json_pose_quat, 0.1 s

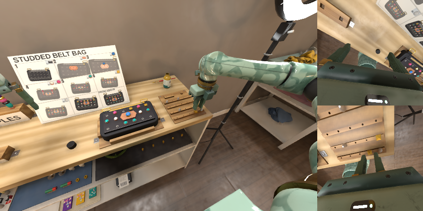R 475 -350 898, 0 1 -100, -1 -100 -1, 23. L 563 309 1020, 0 0 -100, 35 -94 0, 110. Base. Camera 184 -30 1281, 67 -27 -70, -37 -93 0
{"right": {"position": [0.475, -0.350, 0.898], "rotation": [0.003, -1.000, 0.003, 0.001], "gripper": 0.023}, "left": {"position": [0.563, 0.309, 1.020], "rotation": [0.000, 0.984, 0.180, -0.002], "gripper": 0.110}, "base": [0.000, 0.000, 0.000]}

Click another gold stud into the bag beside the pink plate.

{"right": {"position": [0.474, -0.350, 0.893], "rotation": [0.002, -1.000, 0.004, 0.000]}, "left": {"position": [0.563, 0.309, 1.021]}}
